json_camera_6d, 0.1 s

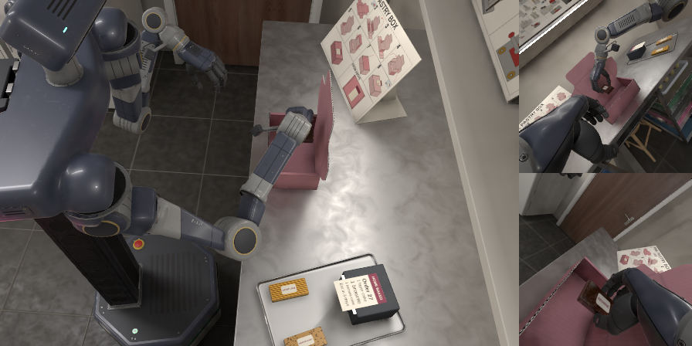R 110 -119 1288, 18 43 88, 2 -90 44, 41, tips 15 19 124, 21 75 126, 4 75 126, -13 67 121, -28 71 109. L -153 -260 1295, 21 63 75, -88 -21 42, 50, tips 15 -15 124, 21 -79 126, 4 -80 125, -12 -80 121, -28 -82 109. Base. Camera 1130, 2 -55 -83
{"right": {"position": [0.110, -0.119, 1.288], "rotation": [-0.983, 0.058, 0.173, 0.024, -0.900, 0.436], "gripper": 0.041, "thumb": [0.015, 0.019, 0.124], "index": [0.021, 0.075, 0.126], "middle": [0.004, 0.075, 0.126], "ring": [-0.013, 0.067, 0.121], "little": [-0.028, 0.071, 0.109]}, "left": {"position": [-0.153, -0.260, 1.295], "rotation": [-0.427, 0.746, -0.512, -0.880, -0.213, 0.424], "gripper": 0.050, "thumb": [0.015, -0.015, 0.124], "index": [0.021, -0.079, 0.126], "middle": [0.004, -0.080, 0.125], "ring": [-0.012, -0.080, 0.121], "little": [-0.028, -0.082, 0.109]}, "base": [0.000, 0.000, 0.000]}

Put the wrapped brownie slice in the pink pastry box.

{"right": {"position": [0.112, -0.139, 1.330], "rotation": [-0.980, 0.048, 0.192, 0.040, -0.901, 0.432], "gripper": 0.026, "thumb": [0.016, 0.032, 0.122], "index": [0.021, 0.067, 0.125], "middle": [0.004, 0.071, 0.125], "ring": [-0.013, 0.068, 0.122], "little": [-0.028, 0.070, 0.109]}, "left": {"position": [-0.153, -0.260, 1.296], "rotation": [-0.427, 0.746, -0.511, -0.880, -0.213, 0.424], "gripper": 0.049, "thumb": [0.015, -0.015, 0.124], "index": [0.021, -0.079, 0.126], "middle": [0.004, -0.079, 0.126], "ring": [-0.012, -0.080, 0.121], "little": [-0.027, -0.081, 0.109]}, "base": [0.000, 0.000, 0.000]}
